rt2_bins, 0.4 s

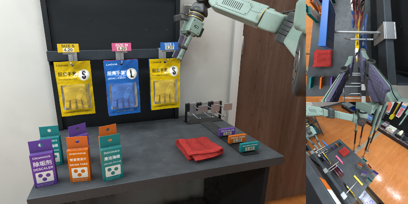R 799 -69 1015, 10 41 -91, 98 -19 2, 14. Base. Camera 48 404 1056, 88 -41 -26, -43 -90 -2

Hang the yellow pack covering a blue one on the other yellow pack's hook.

0 129 132 120 129 131 128 225 128 128 128
